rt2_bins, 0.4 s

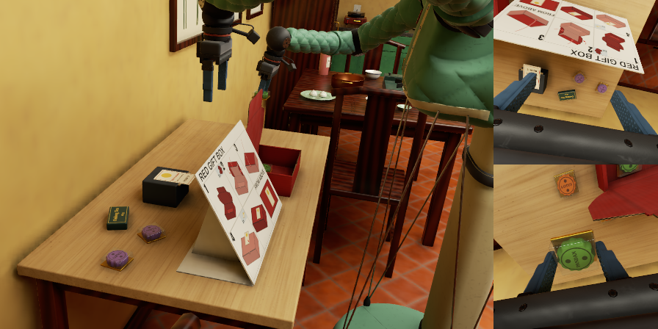R 642 -264 248, 21 -2 -98, 8 100 0, 57. L 645 376 408, 0 0 -100, 0 100 0, 110. Base. Camera 341 1454 696, 18 -90 -39, -97 -22 6

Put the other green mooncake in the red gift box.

0 73 162 117 129 128 132 153 128 128 128 128 128 128 0 128 128 128
